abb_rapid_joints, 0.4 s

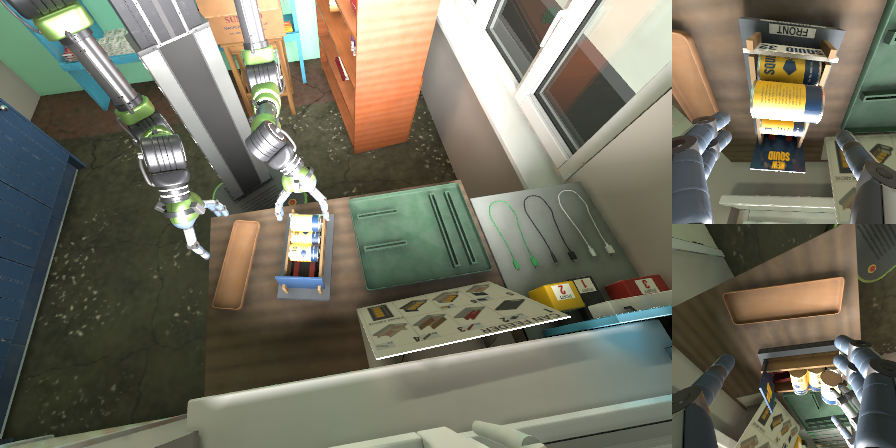R joints -3 7 119 -23 -87 -136, 556 -228 1027, 18 11 -98, -71 70 -5, 110, tips 0 -64 145, 12 63 147, -12 63 147. L joints -27 18 93 -35 -80 -97, 629 0 972, 32 -26 -91, 63 77 0, 116, tips 0 67 146, 12 -66 146, -12 -66 146. Torso joints 697. Base. Camera 1033 -147 1734, -37 24 -90, 60 80 -4
T_ROB_R: MoveAbsJ [-2.8,7.3,118.8,-23.4,-87.4,-136.0], vmax, fine, tool0;
T_ROB_R: g_MoveTo 109.6;
T_ROB_R: Set_thumb [0.0,-64.0,145.3];
T_ROB_R: Set_index [11.5,62.7,146.9];
T_ROB_R: Set_middle [-11.5,62.6,146.5];
T_ROB_L: MoveAbsJ [-26.7,17.5,92.9,-34.6,-79.9,-97.0], vmax, fine, tool0;
T_ROB_L: g_MoveTo 116.0;
T_ROB_L: Set_thumb [0.0,67.3,145.7];
T_ROB_L: Set_index [11.5,-65.8,146.3];
T_ROB_L: Set_middle [-11.5,-65.8,146.2];
Set_torso [697.0];
Set_base [0.0,0.0,0.0];

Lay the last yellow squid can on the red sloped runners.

T_ROB_R: MoveAbsJ [-1.8,6.5,119.0,-23.4,-86.4,-136.5], vmax, fine, tool0;
T_ROB_R: g_MoveTo 110.3;
T_ROB_R: Set_thumb [0.0,-64.1,145.2];
T_ROB_R: Set_index [11.5,63.1,146.9];
T_ROB_R: Set_middle [-11.5,63.5,147.1];
T_ROB_L: MoveAbsJ [-26.7,17.5,92.6,-34.7,-79.8,-96.9], vmax, fine, tool0;
T_ROB_L: g_MoveTo 116.3;
T_ROB_L: Set_thumb [0.0,66.7,144.9];
T_ROB_L: Set_index [11.5,-66.2,146.2];
T_ROB_L: Set_middle [-11.5,-66.1,146.1];
Set_base [0.0,0.1,0.0];
